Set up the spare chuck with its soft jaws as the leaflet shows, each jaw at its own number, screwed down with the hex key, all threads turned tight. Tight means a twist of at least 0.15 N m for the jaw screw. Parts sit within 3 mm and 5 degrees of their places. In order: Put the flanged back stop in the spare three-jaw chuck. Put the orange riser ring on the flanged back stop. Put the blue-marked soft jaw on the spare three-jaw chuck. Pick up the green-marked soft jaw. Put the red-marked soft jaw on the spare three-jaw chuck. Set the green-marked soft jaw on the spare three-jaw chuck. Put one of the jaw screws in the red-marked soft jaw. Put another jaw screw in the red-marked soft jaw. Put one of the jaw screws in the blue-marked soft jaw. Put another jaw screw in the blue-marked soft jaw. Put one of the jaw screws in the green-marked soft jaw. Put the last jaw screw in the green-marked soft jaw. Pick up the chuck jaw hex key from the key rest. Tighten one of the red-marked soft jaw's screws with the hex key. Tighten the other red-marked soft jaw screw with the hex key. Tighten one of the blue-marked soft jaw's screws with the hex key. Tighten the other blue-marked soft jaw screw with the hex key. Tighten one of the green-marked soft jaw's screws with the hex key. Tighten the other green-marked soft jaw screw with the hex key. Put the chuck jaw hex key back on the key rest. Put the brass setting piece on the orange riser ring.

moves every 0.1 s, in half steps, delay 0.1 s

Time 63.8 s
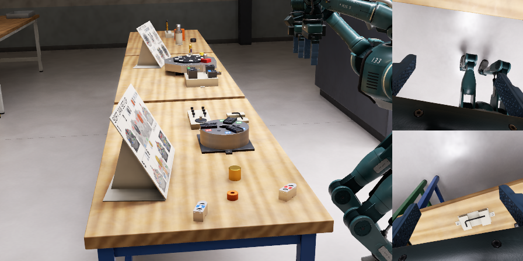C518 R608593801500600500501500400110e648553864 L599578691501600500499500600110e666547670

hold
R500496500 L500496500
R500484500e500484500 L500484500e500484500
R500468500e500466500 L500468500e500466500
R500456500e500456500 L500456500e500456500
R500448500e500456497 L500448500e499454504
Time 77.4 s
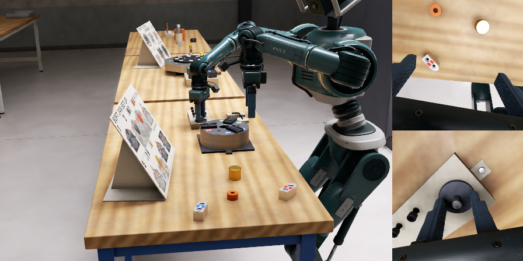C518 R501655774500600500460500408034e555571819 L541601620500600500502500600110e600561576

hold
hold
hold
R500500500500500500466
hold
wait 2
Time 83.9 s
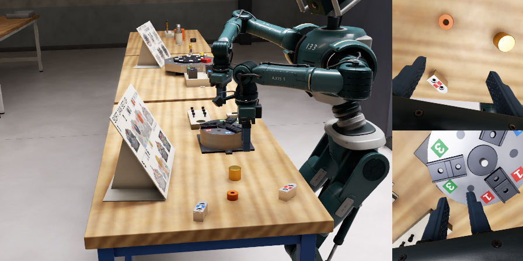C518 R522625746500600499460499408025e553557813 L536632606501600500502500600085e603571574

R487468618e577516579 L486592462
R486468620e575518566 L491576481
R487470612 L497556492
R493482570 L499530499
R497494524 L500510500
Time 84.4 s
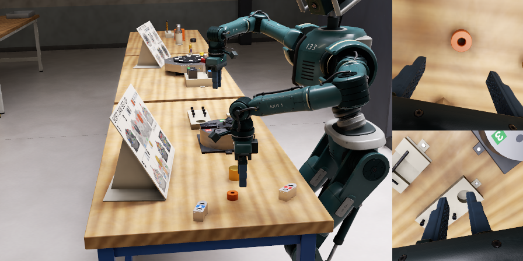C518 R519617773500600499460499408025e570561829 L534650600501600500501500600085e600575574

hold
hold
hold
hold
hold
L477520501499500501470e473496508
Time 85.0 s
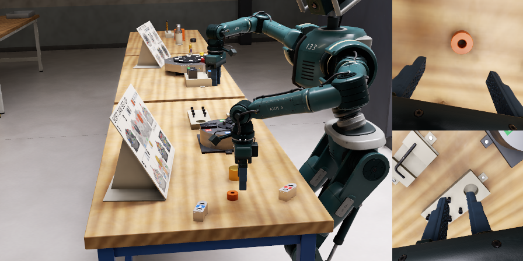C518 R519617774500600500460500408025e570561829 L533651600500600500501500600085e600575574

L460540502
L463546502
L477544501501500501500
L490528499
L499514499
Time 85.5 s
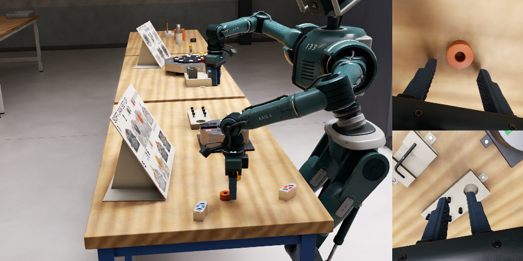C518 R519617774500600500460500408025e570561829 L526661600500600500501500600055e591577577

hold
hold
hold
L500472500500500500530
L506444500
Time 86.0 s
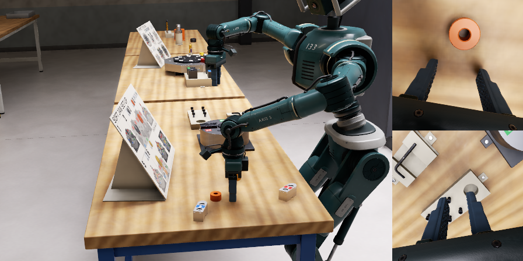C518 R519617774500600500460500408025e570561829 L526657600499600500501500600061e592577577

R501500501 L521438500
L535452500
L525472499
hold
L500500500
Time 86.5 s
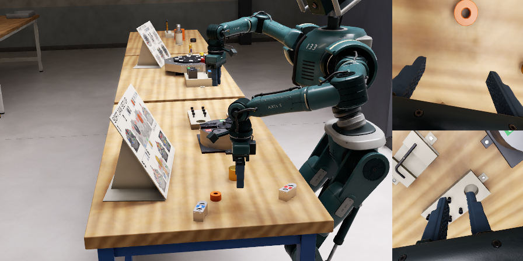C518 R519617774500600500460500408025e570561829 L531649600499600500501500600085e600575575

hold
hold
L479512500500500500470
L456522498e453494516
L446526497
L448524498500500500500
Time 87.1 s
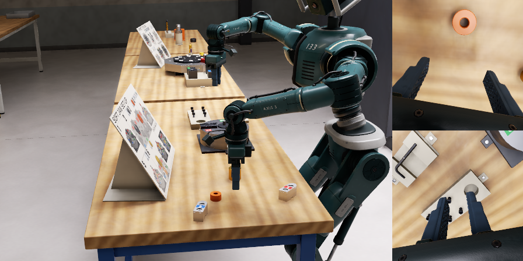C518 R519617774500600500460500408025e570562829 L524653600500600500501500600063e592574577

L449526499
L450526498
L466530499
L482532499
L493522499
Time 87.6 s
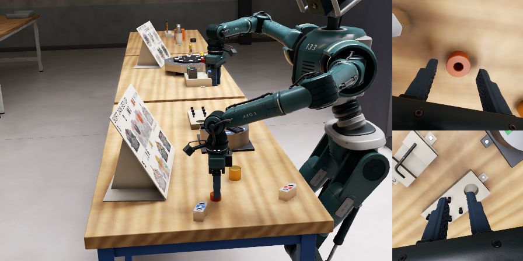C518 R519617774500600500460500408025e570562829 L513660600500600500501500600055e581578583

L499512499
hold
hold
hold
L500500500500500500460
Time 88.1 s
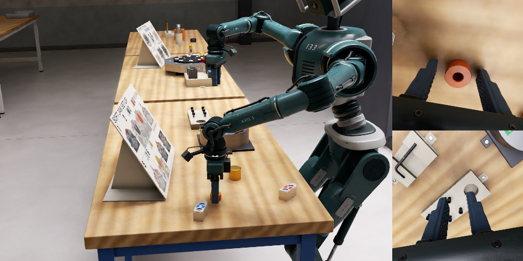C518 R519617774500600500460500408025e570562829 L513662599500600500501500600055e581578583

L500500500500500500460
L500500500500500500460
L500500500500500500460
L500500500500500500466
hold
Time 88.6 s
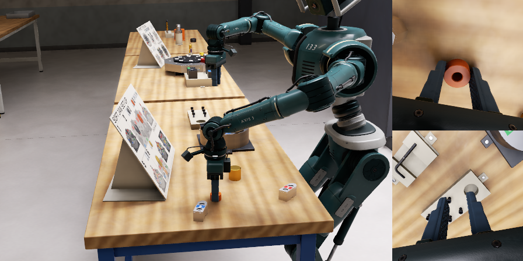C518 R519617774500600500460500408025e570562829 L513662599500600500501500600033e581578583

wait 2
L500462506
L502426518
L506430559e499470501
L510454599e479472514
L511470618e466478523
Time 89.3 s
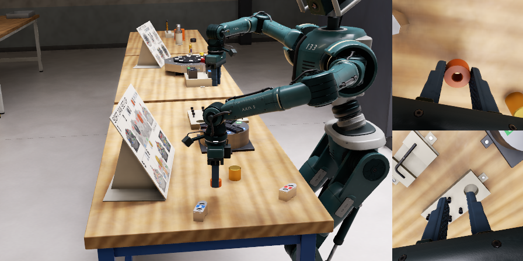C518 R519617774500600500460500408025e570561829 L514650608499600500501500600033e580572583

L513474623e462482527
L514476624501500499500
L514476624
L511476624
L511476621e445480558
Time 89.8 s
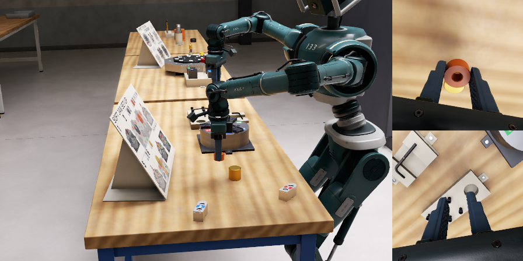C518 R519617774500600500460500408025e570561829 L517642645500600499501501600033e568568593

L513476623
L513476623
L513476623
L511476621e453486581
L512476620e457484588
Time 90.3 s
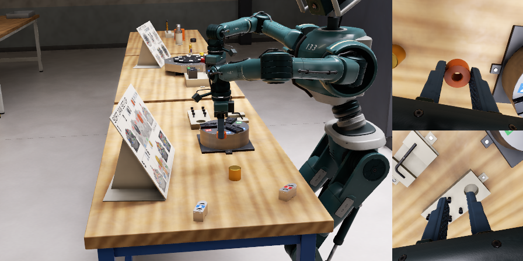C518 R519617774500600500460500408025e570561829 L520636676500600499501501600033e553564614

L512476620503500500500e463486594
L513476623e469490599
L511476621e475492604
L511484618e482498606
L510494607e489504601
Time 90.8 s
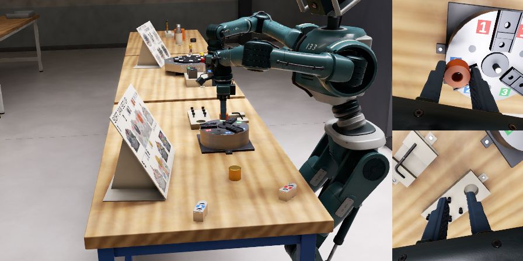C518 R519617774500600500460500408025e570561829 L523630709500600500501500600033e545561642

L507522569
L503544527
L500534503
L499512499
hold
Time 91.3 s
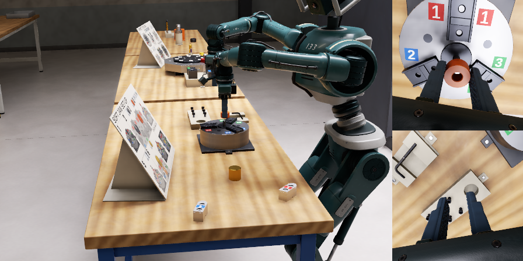C518 R519617774500600500460500408025e570561829 L525636721500600500501500600033e544566651

hold
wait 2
L499504499
L497508497
L497510497499500499500
L499510499
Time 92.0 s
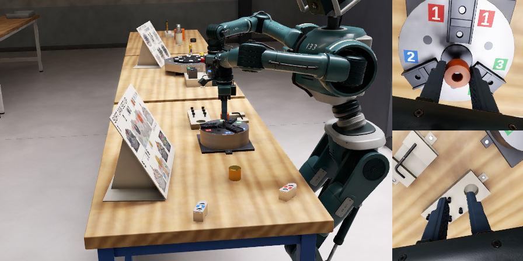C518 R519617774500600500460500408025e570561829 L524637721500600500501500600033e544567651

L500510500
L500510500
L500510500
L500510500
L500512500
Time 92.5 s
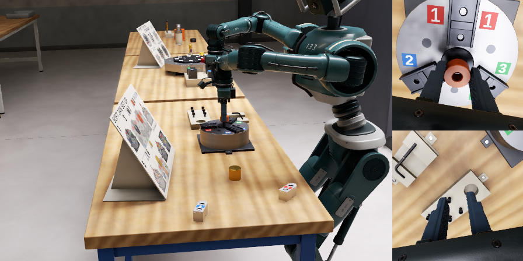C518 R519617774500600500460500408025e570561829 L524640721500600499501501600033e544568651

L500510500
L500510500
L500510500
L500510500
L500510500
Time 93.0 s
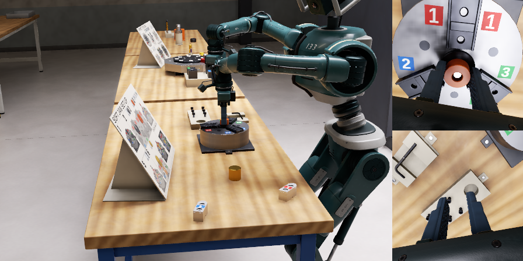C518 R519617774500600500460500408025e570561829 L524643721500600499501501600033e543570651

hold
L500500500
hold
hold
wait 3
L500500500500500500514
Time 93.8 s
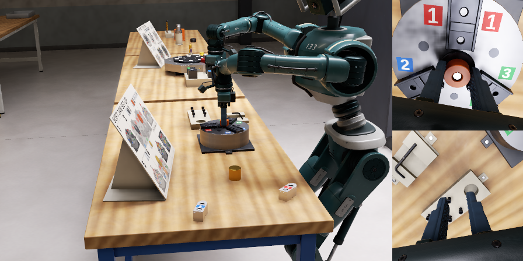C518 R519617774500600500460500408025e570561829 L524643721500600499501501600033e543570651

hold
hold
hold
hold
hold
L498464490500502500538
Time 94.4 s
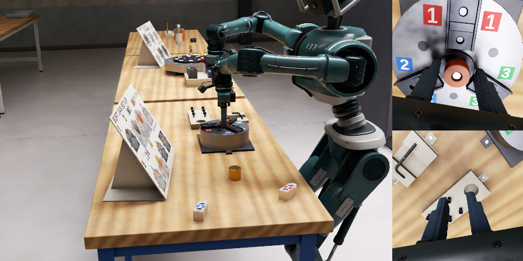C518 R519617774500600500460500408025e570561829 L524643721500600500501500600047e543570651

L496434472500508500500
L491448432500522500500
L485484394500536500500e511490402
L482502378500542500500e519498390
L483506376500542500500e528498393
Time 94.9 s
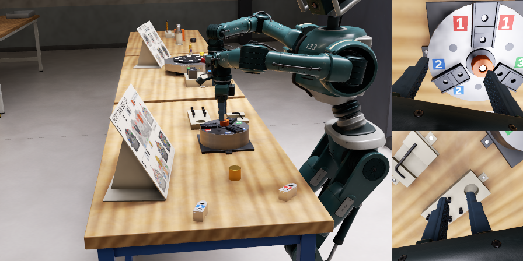C518 R519617774500600500460500408025e570561829 L521634700500600500525500597085e546565631

L483508376500542500500
L482506378499542499500
L483506376497542500500
L483508376499542501500e549504420
L483508376499542501500
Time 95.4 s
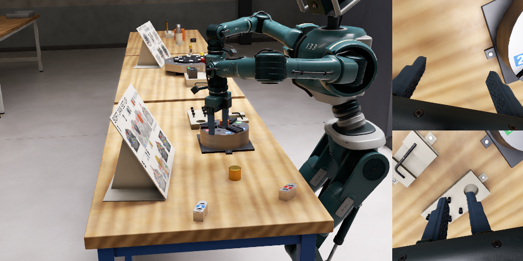C518 R519617774500600500460500408025e570561829 L517636666500600500561500579085e558567605

L482506378497540500500
L482506378499540499500
L483506376499542499500e549510450
L483506376499542501500e548504457
L483506376499542501500e544504464
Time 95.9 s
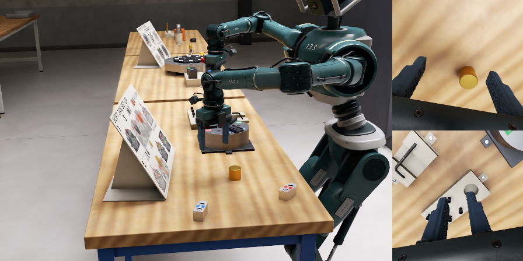C518 R519617774500600500460500408025e570561829 L513637636501600500584499553085e572569589

L482506375497542500500
L482506378497542500500
L483508376499542501500
L483506376500542500500
L483506376499542499500e506504497
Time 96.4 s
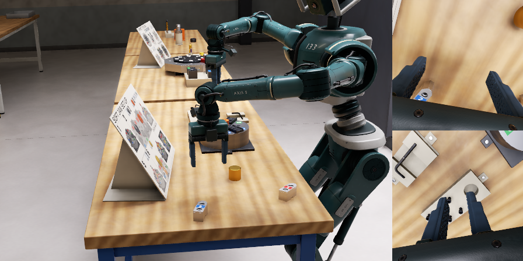C518 R519617774500600500460500408025e570561829 L508639598501600500599499513085e580573583

L480506376497542500500
L480508376497544500500
L485516383499542501500
L488532421499528501500
L493544464497512500500
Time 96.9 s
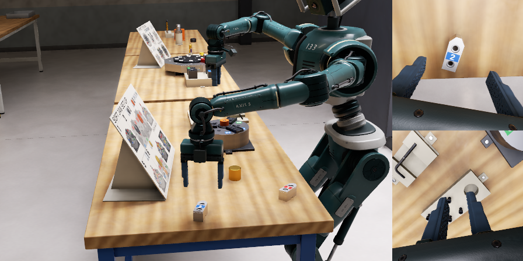C518 R519617774500600500460500408025e570561829 L504643568501600500598499478085e576577586

L495532490
hold
hold
hold
hold
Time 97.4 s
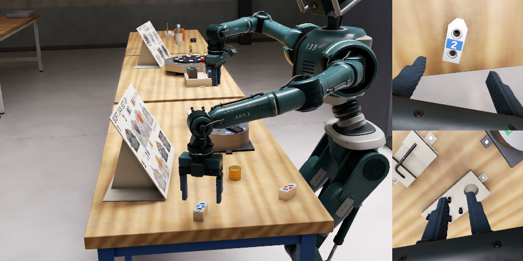C518 R519617774500600500460500408025e570561829 L504647567501600499597499476085e574579587

L497516519501500501465
L495530536
L496536534e497506503
L497536524499498501500
L499534513
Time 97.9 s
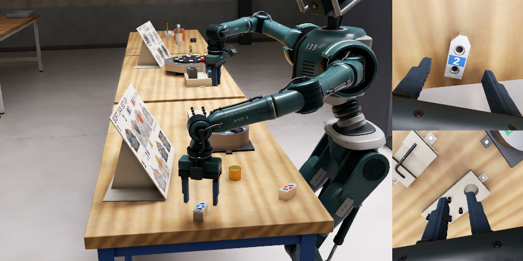C518 R519617774500600500460500408025e570561829 L503653572500600499597500477063e574581587

L500532506
L500522500
L500512500
L500506500
hold
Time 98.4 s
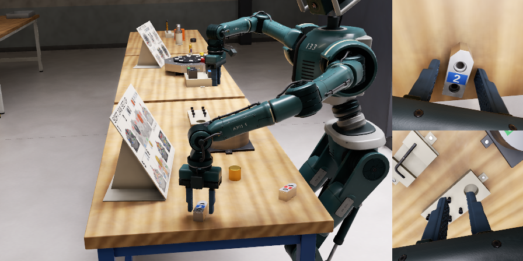C518 R519617774500600500460500408025e570561829 L503660574500600499597500477050e573584588

hold
hold
L499498499500500500460
L499498499500500500460
L500500500500500500460
L500500500500500500460
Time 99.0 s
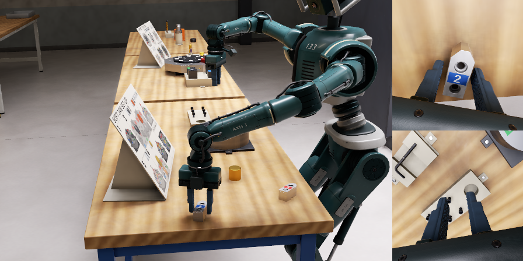C518 R519617774500600500460500408025e570561829 L503660574500600499597500477028e573584588

hold
L500500500
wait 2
L502462507
L504426520500498500500
L514428559501490501500e527458476
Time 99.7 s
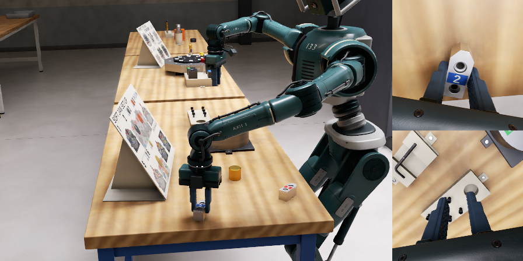C518 R519617774500600500460500408025e570561829 L503652575500600499598500478028e575580586

L523454599503482500500e527466482
L527470619501478499500e522476488
L528476623501476499500e506480497
L530478625501476499500
L530478625501478499500
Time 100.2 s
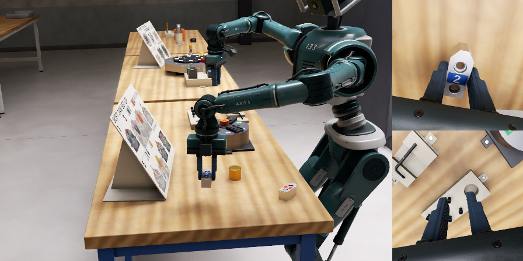C518 R519617774500600500460500408025e570561829 L509644602499600499600501496028e580573583

L527478625503478500500
L527478625503478500500
L528478626501478499500e463480529
L528480623501478499500
L528478623501478499500
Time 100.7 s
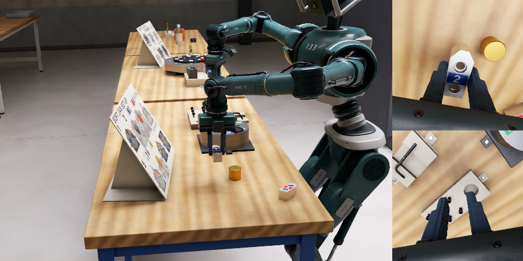C518 R519617774500600500460500408025e570562829 L517637639500600499598501519028e571569590

L528478623501478499500
L527478622501478499500e445482561
L530478622501476499500e445478569
L530478622501476501500e448480575
L530478622501478501500e451484580
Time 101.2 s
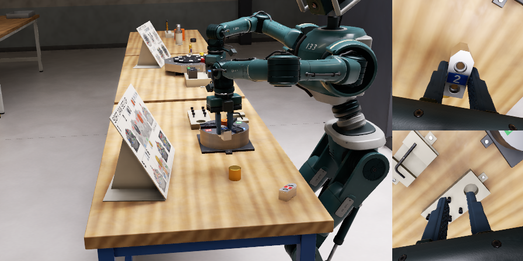C518 R519617774500600500460500408025e570561829 L524632670500600499593500537028e557564607

L528478620501478499500e454484588
L528480620501478499500e459484598
L527484619503478500500e466488599
L525494609503478500500e474494593
L516522569500486500500
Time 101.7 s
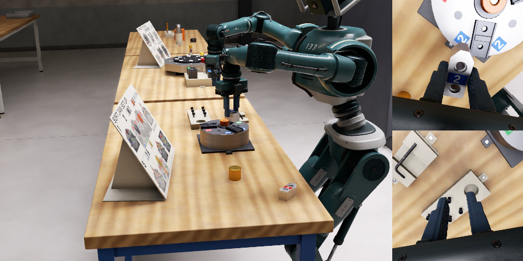C518 R519617774500600500460500408025e570561829 L532627705500600499582500558028e546561633

L507544528500496500500
L502534504
hold
L499500499
hold
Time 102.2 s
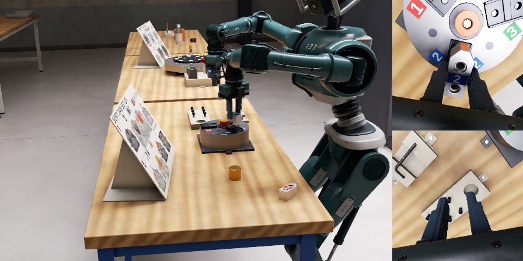C518 R519617774500600500460500408025e570561829 L533634709500600499581500559028e545564637

hold
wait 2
L500502500
L499506501
L497510503
L497510503
